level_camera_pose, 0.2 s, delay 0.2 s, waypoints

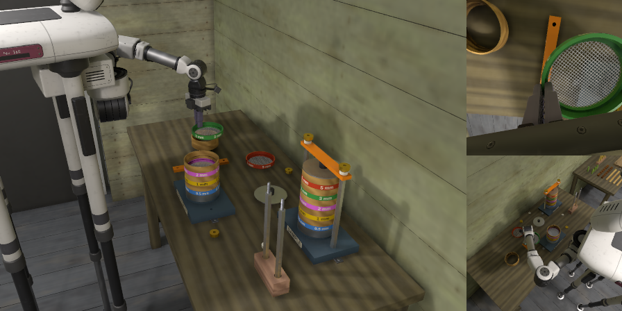R -139 720 1556, 0 100 0, 63 0 -77, 4. Base. Camera 1673, 0 49 87, 100 0 0
R465680639500600500563500423004 B500500500

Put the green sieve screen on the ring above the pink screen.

R468672619499600500537500407000
